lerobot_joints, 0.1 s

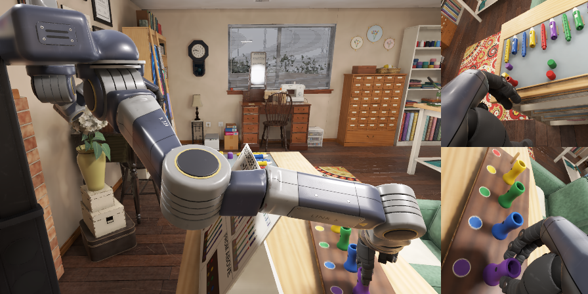R joints 92 69 -84 45 108 -64 -77, 373 -650 79, 2 -3 -100, 95 30 1, 18, tips 15 28 125, 24 62 125, 6 61 126, -10 43 56, -22 41 51. L joints 64 71 -52 115 73 -97 17, 442 249 332, 0 0 -100, -94 34 0, 50, tips 15 -15 124, 24 -79 125, 6 -79 125, -10 -40 66, -22 -39 59. Torso joints 676. Base. Camera -169 -754 496, 69 67 -29, 70 -72 -1
{"right_j1.pos": 92.4, "right_j2.pos": 69.0, "right_j3.pos": -84.4, "right_j4.pos": 44.6, "right_j5.pos": 108.0, "right_j6.pos": -64.5, "right_j7.pos": -77.3, "right_grip.pos": 19, "right_thumb_x.pos": 15.2, "right_thumb_y.pos": 28.1, "right_thumb_z.pos": 124.5, "right_index_x.pos": 24.0, "right_index_y.pos": 61.5, "right_index_z.pos": 125.2, "right_middle_x.pos": 6.4, "right_middle_y.pos": 61.1, "right_middle_z.pos": 125.8, "right_ring_x.pos": -10.5, "right_ring_y.pos": 43.2, "right_ring_z.pos": 55.6, "right_little_x.pos": -22.1, "right_little_y.pos": 41.5, "right_little_z.pos": 50.5, "left_j1.pos": 64.2, "left_j2.pos": 71.2, "left_j3.pos": -51.9, "left_j4.pos": 114.9, "left_j5.pos": 72.7, "left_j6.pos": -96.6, "left_j7.pos": 16.9, "left_grip.pos": 52, "left_thumb_x.pos": 15.1, "left_thumb_y.pos": -14.8, "left_thumb_z.pos": 124.2, "left_index_x.pos": 23.6, "left_index_y.pos": -79.4, "left_index_z.pos": 125.4, "left_middle_x.pos": 6.1, "left_middle_y.pos": -79.1, "left_middle_z.pos": 125.2, "left_ring_x.pos": -10.0, "left_ring_y.pos": -40.0, "left_ring_z.pos": 66.1, "left_little_x.pos": -21.6, "left_little_y.pos": -38.7, "left_little_z.pos": 59.2, "t1.pos": 676.5, "forward.pos": 0.0, "left.pos": 0.0, "turn_left.pos": 0.0}

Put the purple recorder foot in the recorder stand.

{"right_j1.pos": 92.2, "right_j2.pos": 69.1, "right_j3.pos": -84.3, "right_j4.pos": 44.3, "right_j5.pos": 107.9, "right_j6.pos": -64.6, "right_j7.pos": -77.4, "right_grip.pos": 13, "right_thumb_x.pos": 15.2, "right_thumb_y.pos": 29.1, "right_thumb_z.pos": 124.5, "right_index_x.pos": 24.0, "right_index_y.pos": 61.5, "right_index_z.pos": 126.2, "right_middle_x.pos": 6.4, "right_middle_y.pos": 60.1, "right_middle_z.pos": 125.8, "right_ring_x.pos": -10.2, "right_ring_y.pos": 42.6, "right_ring_z.pos": 55.8, "right_little_x.pos": -21.5, "right_little_y.pos": 41.0, "right_little_z.pos": 50.7, "left_j1.pos": 64.1, "left_j2.pos": 71.3, "left_j3.pos": -52.0, "left_j4.pos": 114.8, "left_j5.pos": 72.6, "left_j6.pos": -96.6, "left_j7.pos": 16.9, "left_grip.pos": 52, "left_thumb_x.pos": 15.3, "left_thumb_y.pos": -14.5, "left_thumb_z.pos": 124.2, "left_index_x.pos": 23.6, "left_index_y.pos": -79.8, "left_index_z.pos": 125.4, "left_middle_x.pos": 6.8, "left_middle_y.pos": -79.2, "left_middle_z.pos": 125.1, "left_ring_x.pos": -10.3, "left_ring_y.pos": -40.2, "left_ring_z.pos": 66.0, "left_little_x.pos": -21.4, "left_little_y.pos": -38.6, "left_little_z.pos": 59.1, "t1.pos": 676.3, "forward.pos": -0.1, "left.pos": -0.1, "turn_left.pos": 0.0}
